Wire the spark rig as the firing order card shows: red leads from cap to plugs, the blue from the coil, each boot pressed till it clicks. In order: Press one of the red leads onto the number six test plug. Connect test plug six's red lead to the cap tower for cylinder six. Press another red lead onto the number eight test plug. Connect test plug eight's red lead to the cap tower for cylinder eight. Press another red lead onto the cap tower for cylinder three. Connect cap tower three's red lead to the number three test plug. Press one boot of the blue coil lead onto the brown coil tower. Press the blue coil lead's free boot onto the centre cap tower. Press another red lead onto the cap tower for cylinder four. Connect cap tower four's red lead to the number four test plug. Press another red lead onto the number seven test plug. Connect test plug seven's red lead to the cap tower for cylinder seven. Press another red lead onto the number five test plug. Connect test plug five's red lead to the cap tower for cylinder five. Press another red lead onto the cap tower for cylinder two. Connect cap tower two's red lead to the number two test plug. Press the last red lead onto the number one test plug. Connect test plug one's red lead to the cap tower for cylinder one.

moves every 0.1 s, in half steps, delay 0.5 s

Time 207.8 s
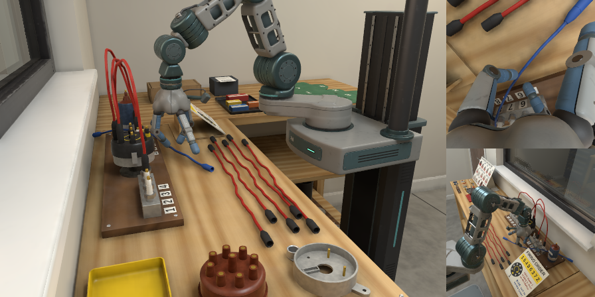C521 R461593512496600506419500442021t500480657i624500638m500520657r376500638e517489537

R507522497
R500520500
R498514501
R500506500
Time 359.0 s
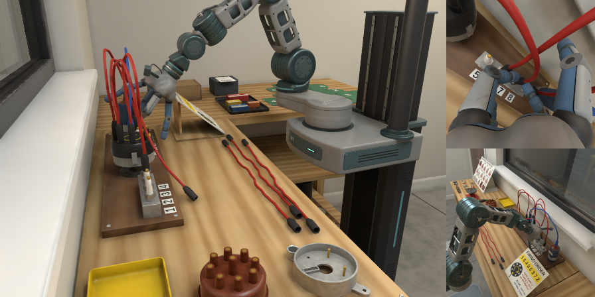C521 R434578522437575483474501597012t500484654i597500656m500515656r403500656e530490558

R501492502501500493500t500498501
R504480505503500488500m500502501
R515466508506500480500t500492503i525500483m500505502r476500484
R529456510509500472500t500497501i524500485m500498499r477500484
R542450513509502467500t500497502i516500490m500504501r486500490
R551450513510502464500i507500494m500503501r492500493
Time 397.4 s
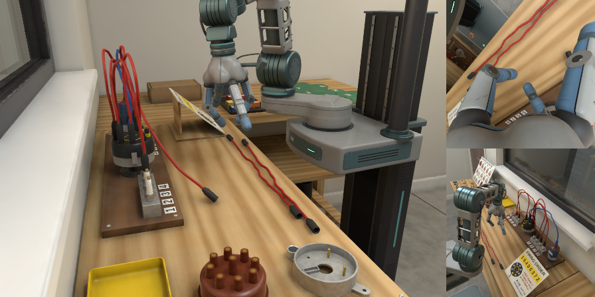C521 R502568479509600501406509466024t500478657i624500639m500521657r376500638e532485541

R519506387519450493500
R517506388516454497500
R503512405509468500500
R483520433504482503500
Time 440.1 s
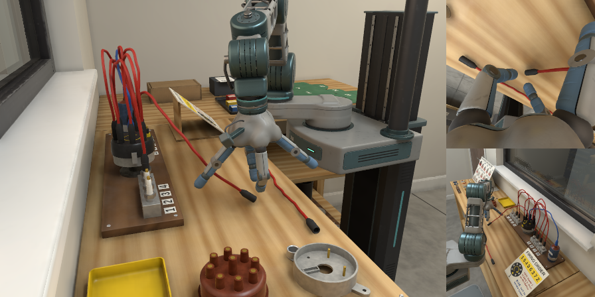C521 R516589435508599507483494598024t500479658i624500638m500522658r376500638e526501497

R482524513
R494526510
R500524504
R504520503
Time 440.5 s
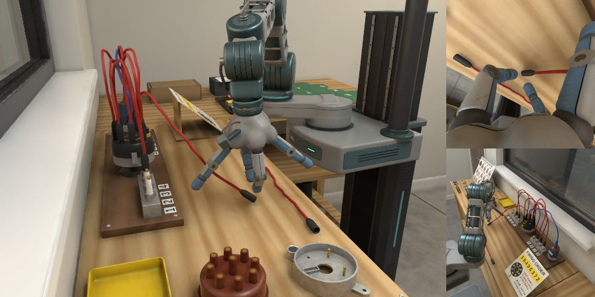C521 R513590437509599508479494598024t500479658i624500638m500522658r376500638e525502497

R503516501
R501514502
hold
hold
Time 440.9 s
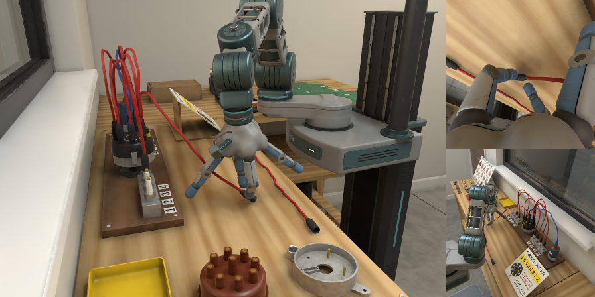C521 R510595439510599509477493597024t500479658i624500638m500522658r376500638e523504497

hold
Rt500505500m500495500
hold
Rt500506500m500495500
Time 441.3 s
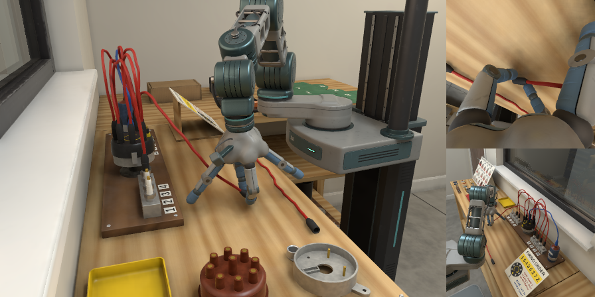C521 R511599440510599510477493597024t500479658i624500638m500522658r376500638e523505497

Rt500506500m500494500
Rt500506500m500494500
Rt500503498i499500501m500495497
Rt500508495i495500505m500486492r503500502
Rt500513492i493500506m500479487r506500505
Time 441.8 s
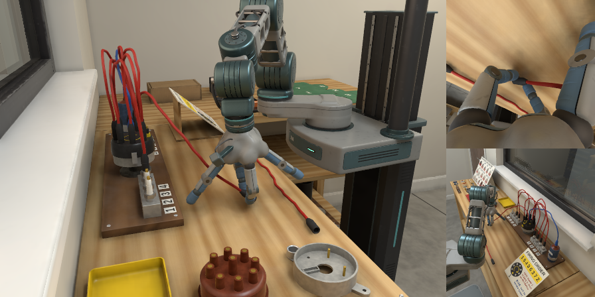C521 R511599440509599509477493597017t500482658i624500638m500519658r376500638e523505497

Rt500513492i493500506m500479487r507500506
Rt500514492i493500505m500479488r507500505
Ri493500505r507500505
Ri493500505r507500505
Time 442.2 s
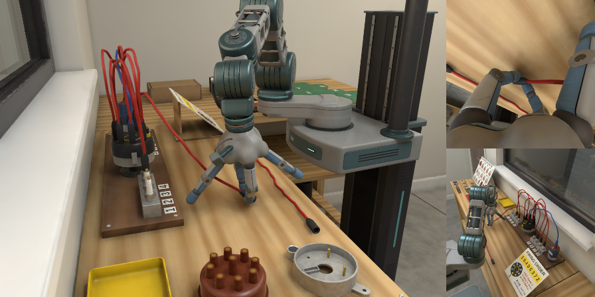C521 R510599440509599509478493597012t500486659i624500638m500517659r376500638e523505497

Ri493500505r507500505
R500488500i493500505r507500505
R500468500i493500504r507500504
R498444501r507500504
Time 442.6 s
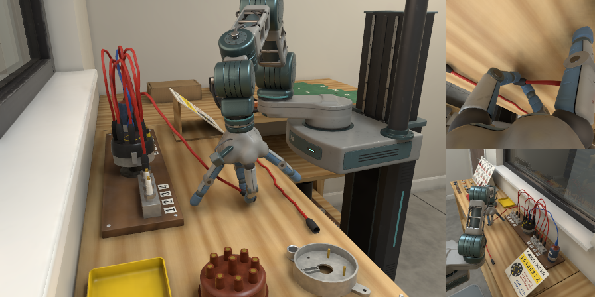C521 R511599440509599509477493597009t500487657i616500645m500515657r383500644e523505497

R492424502r506500503
R487424504496506506500i496500502r506500503
R483436506491514513500
R486452507488518521500i496500502r504500502
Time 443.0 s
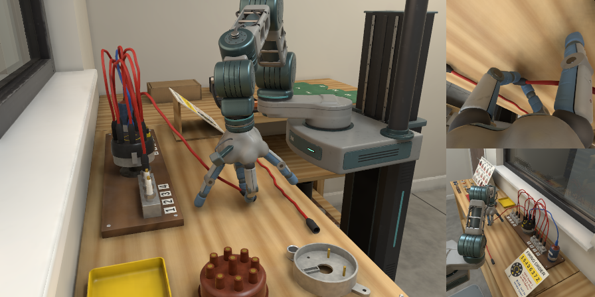C521 R511598440510599509477493597009t500487657i608500651m500515657r392500650e523505497

R487462504491516527500
R488470503492514530500
R490474503493510532500
R491474504496506533500
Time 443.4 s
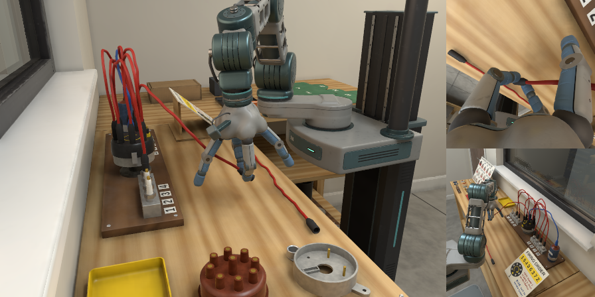C521 R509584440508599508479494598009t500487657i602500654m500515657r399500654e524499501

R493474503498502537500
R492476502500498542500
R490476503501494548500
R487476502505488553500
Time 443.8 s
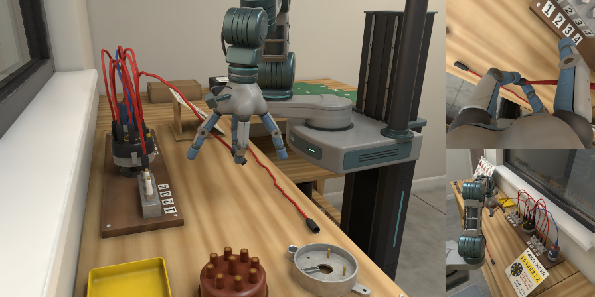C521 R505575441491600500492499600009t500487657i599500655m500515657r403500656e530494508

R486478502509482556500
R475480499509482551500
R455480495506486541500
R439488487506492526500
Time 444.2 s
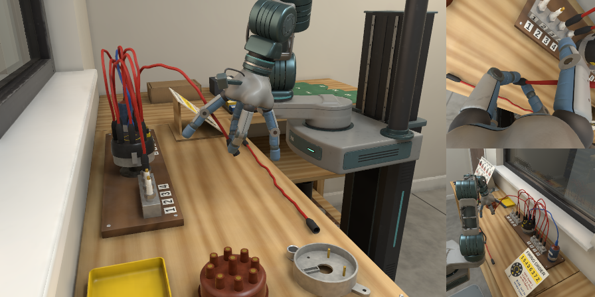C521 R503570441470595497494501600009t500487657i599500655m500515657r403500656e538491508

R430502483503496512500
R428516479e476522478
R429518481
R431520480
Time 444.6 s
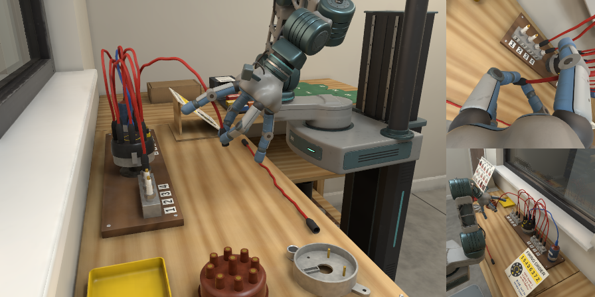C521 R499565442438578496485494599009t500487657i599500655m500515657r403500656e545491504

R432520477
R434520478
R438518481
R446516484
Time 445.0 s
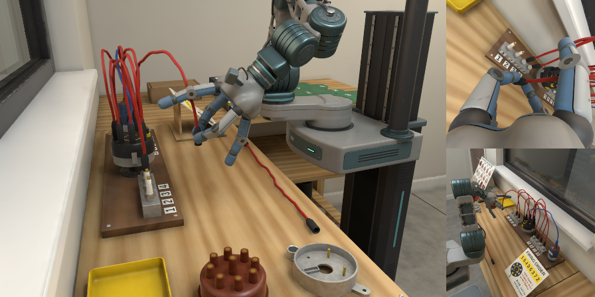C521 R484564439427568495482488598009t500487657i599500655m500515657r403500656e542494499

R456514486
R471508490
R487504495
hold
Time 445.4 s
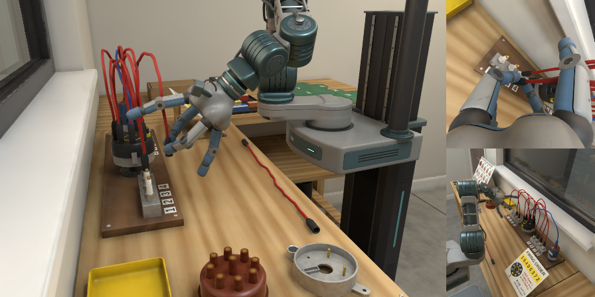C521 R469568434426568495482488598009t500487657i599500655m500515657r403500656e536498494

hold
hold
R501506502
R501514502
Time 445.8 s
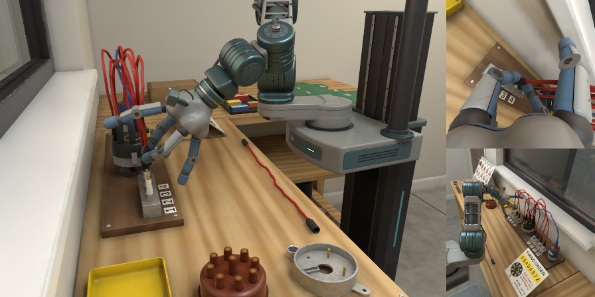C521 R459571431427568495482488598009t500487657i599500655m500515657r403500656e531501491

R498516501
R500514500
R500512500
R500510500
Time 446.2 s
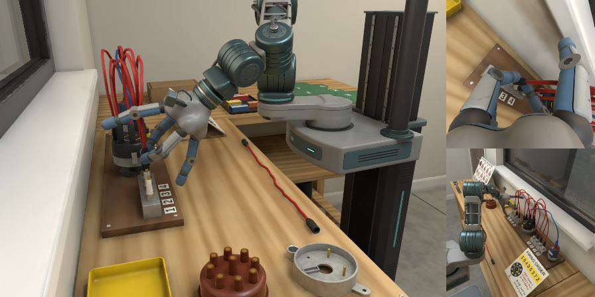C521 R459571431426568494482488598009t500487657i599500655m500515657r403500656e531501491

R500508500
R500506500
hold
hold
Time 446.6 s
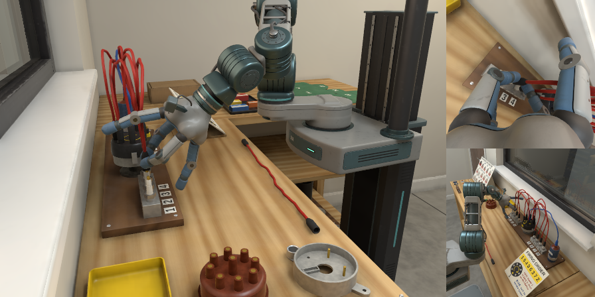C521 R459574431426567494482488598009t500487657i599500655m500515657r403500656e531502490

hold
R500510500t500517490m500475484r499500499
R500518500t500526483i501500499m500462472r497500499
R500524500500500500500t500529479m500458465r498500499
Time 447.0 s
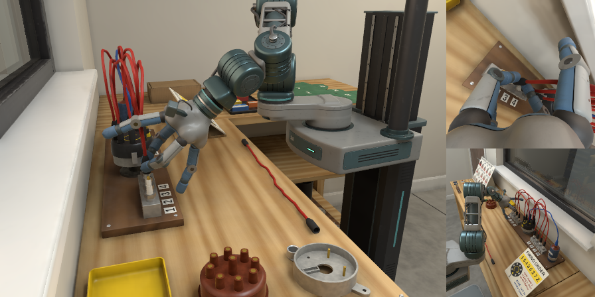C521 R459576431426567494482488598009t500487657i599500655m500515657r403500656e531503490

R500526500t500529479i499500500m500458464r499500500
R500528500m500457464r501500500
R500530500r502500501
R498526501
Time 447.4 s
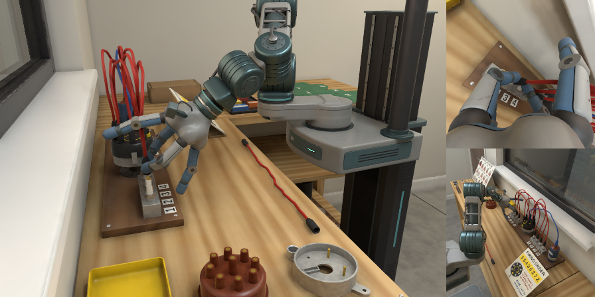C521 R459576431426567494482488598009t500487657i599500655m500515657r403500656e531503489

R498528501
hold
hold
hold
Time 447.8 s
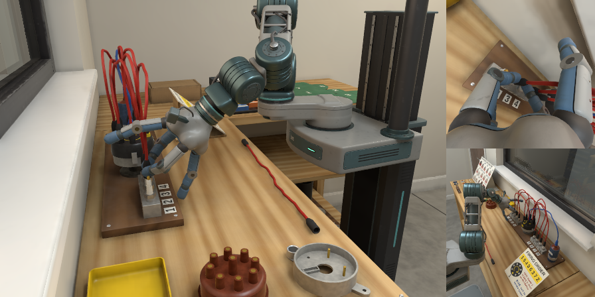C521 R459579431426566494482489598007t500488656i598500655m500515657r401500655e531504489

R499518503
hold
R499508503502500499500
R500500500500500500500t500521487m500465475
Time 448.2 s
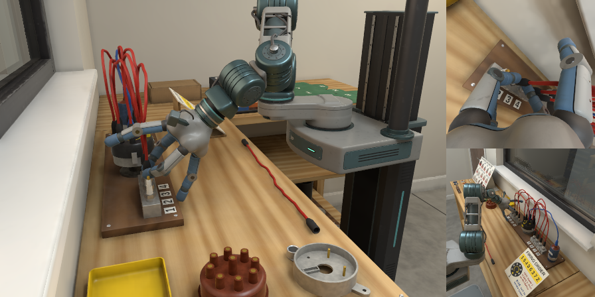C521 R459580431425566494482489598007t500489655i598500655m500515657r403500656e530505488

R500500500t500507496m500487493
Rt500499500m500501500
R500502500500500500500t500499500
hold
Rm500499499
R498500501
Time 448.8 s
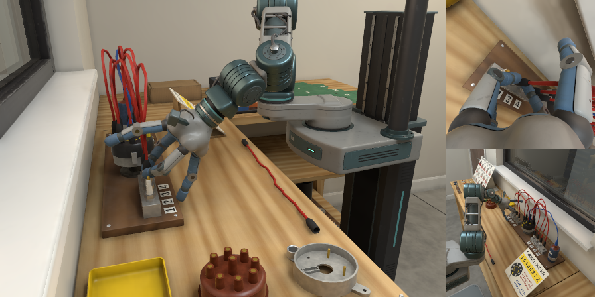C521 R459580431425566494482489598008t500489655i598500655m500516658r403500656e531504488

Rt500501499
Rm500498499
hold
R498500501m500498499
hold
Rm500497499
Rt500502499
hold
R510498502
R528492507
R556490511
R583490516t500501500i503500498r497500498
R600492519t500494502i514500492m500503500r485500492
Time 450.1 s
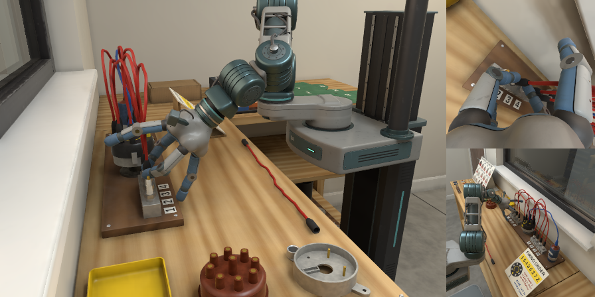C521 R459580431425566494482489598012t500487655i598500655m500518658r403500656e531504488

R609494523t500493502i518500489m500504500r480500488
R610490525498504496500t500494502r481500487
R603484526496508491500t500497501i510500493r488500490
R592478525492520479500t500498501i507500495
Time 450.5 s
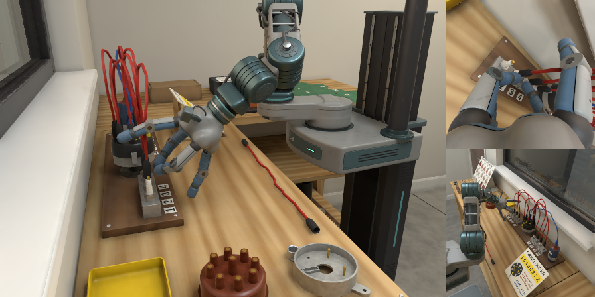C521 R465579432425566493482490598009t500488654i598500655m500516657r403500656e534502490

R577476523491534467500i506500496r496500496
R569476520491542458500i506500496r497500497
R568476521492544455500
R577474521495534462500i502500498
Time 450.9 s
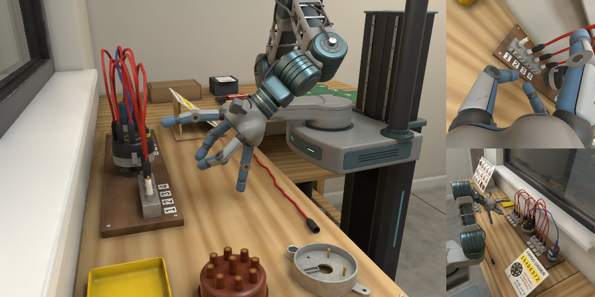C521 R490576437426567493483492598019t500482657i615500645m500519657r382500644e544498495

R585476519498512472500
R585488497501486484500
R573510463505460493500
R558526437511444495500e518514473
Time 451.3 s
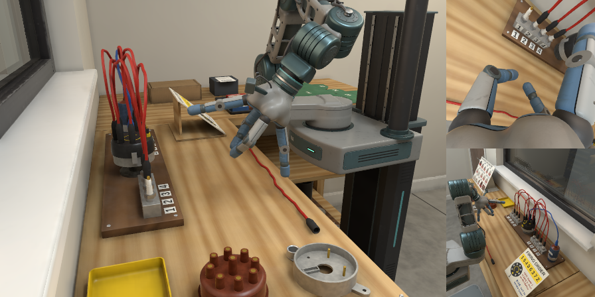C521 R507572443444583503506500600020t500480657i623500639m500520657r377500639e546494500

R543528437514440491500e509516473
R531522450515440489500
R526518457516440488500
R522516458515442486500
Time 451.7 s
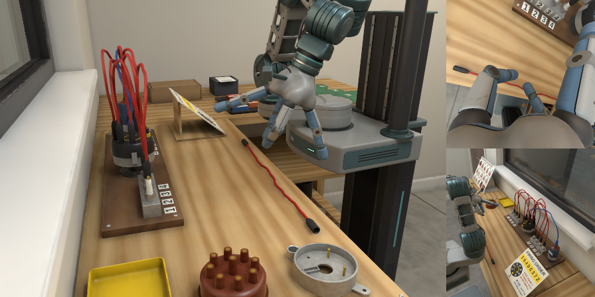C521 R524569444459591503507500600020t500480657i624500638m500520657r376500638e547491504

R520516464515442486500
R518516467514442487500
R518516469513442489500
R516516473513442489500
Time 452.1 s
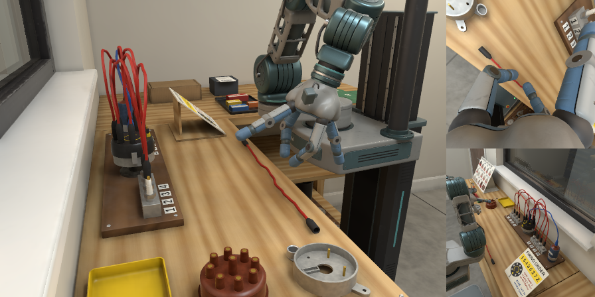C521 R533574432464593496464490593020t500480657i624500638m500520657r376500638e549494499

R513520476513442489500
R510524480511440490500
R509526482508440489500
R507528486508440489500
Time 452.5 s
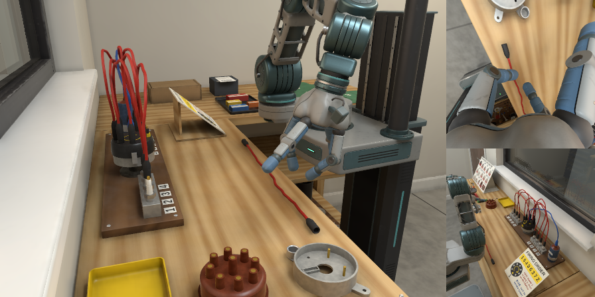C521 R538578424475597494428485567020t500480657i624500638m500520657r376500638e548495494

R502530490508442489500
R501530493506442490500
R501530497506442488500
R500526500504446489500
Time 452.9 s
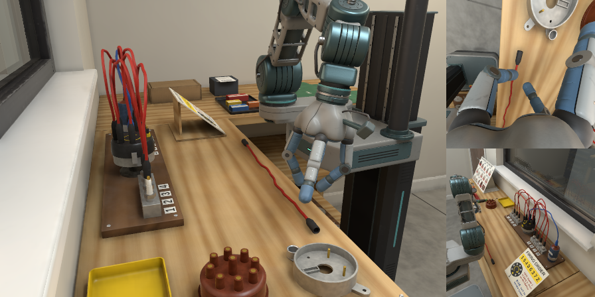C521 R541583419484599494405486528020t500480657i624500638m500520657r376500638e546496490

R497522499504454489500e481516493
R500516500503468492500e487512500
R498508501500486496500e492510497
hold
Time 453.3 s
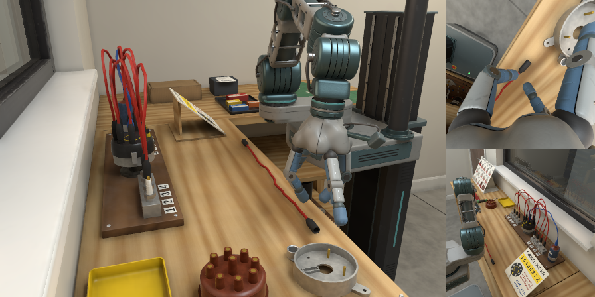C521 R542589417493600495402493484020t500480657i624500638m500520657r376500638e543499487

hold
R496510491500504500500
R493522481
R494530483500504500500
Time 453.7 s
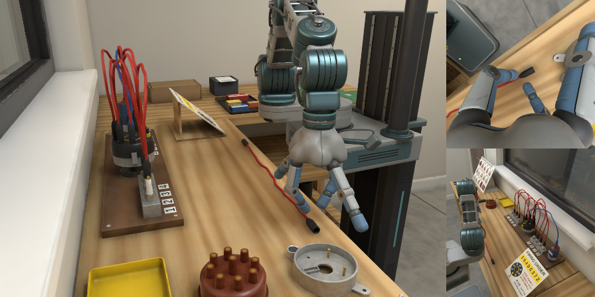C521 R542593417501600497410499456020t500480657i624500638m500520657r376500638e540501486

R498530492
R499524498
R500518500
R500510500
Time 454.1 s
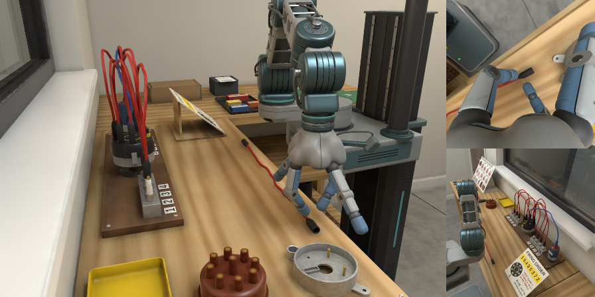C521 R542594416501600497410500456020t500480657i624500638m500520657r376500638e539502485

hold
hold
Rt500504501m500496501
hold
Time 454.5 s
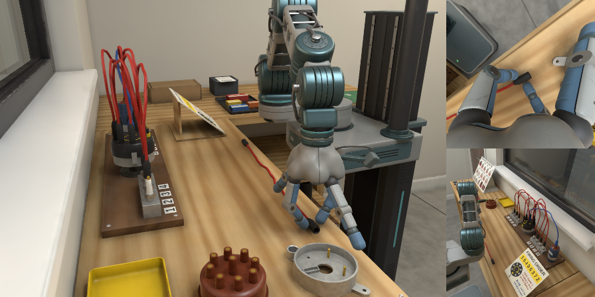C521 R541600413501600497409500458020t500480657i624500638m500520657r376500638e539505481

R498504501500500500500t500505500m500496500
Rt500506500m500494500
Rt500503498m500496498
Rt500507496i498500502m500488494r503500503
Rt500512492i494500505m500481488r506500505
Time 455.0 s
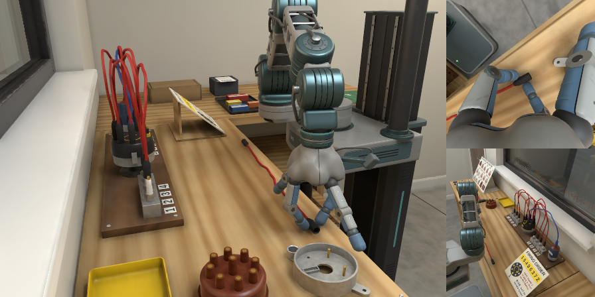C521 R542601414501600497409500458017t500482658i624500638m500518658r376500638e539506481

Rt500514492i493500506m500479487r507500506
Rt500513493i493500506m500480488r507500505
Ri493500505r507500505
Ri493500505r507500505
